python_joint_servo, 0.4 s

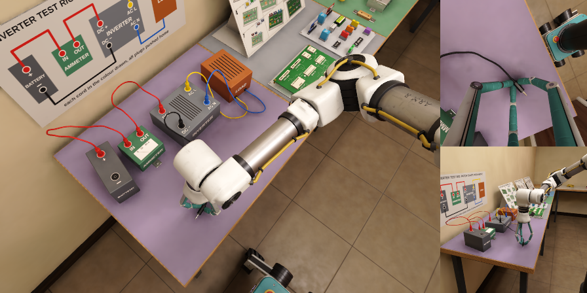R joints 56 35 -92 115 56 -83 -37, 439 -64 17, 0 0 -100, -49 87 0, 7, tips 0 -7 198, 14 9 199, -6 2 198. Torso joints 464. Base. Camera 267 91 819, 28 -37 -88, -76 -65 3
arm.servo_j([0.985, 0.613, -1.597, 2.009, 0.975, -1.455, -0.647])
arm.gripper.move(0.007)
arm.move_thumb(0.000, -0.007, 0.198)
arm.move_index(0.014, 0.009, 0.199)
arm.move_middle(-0.006, 0.002, 0.198)
torso.move(0.464)
base.move(0.000, 0.000, 0.000)

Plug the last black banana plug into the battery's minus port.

arm.servo_j([1.119, 0.624, -1.517, 2.090, 1.144, -1.566, -0.756])
arm.gripper.move(0.000)
arm.move_thumb(0.000, 0.001, 0.195)
arm.move_index(0.000, -0.002, 0.194)
arm.move_middle(0.005, -0.001, 0.194)
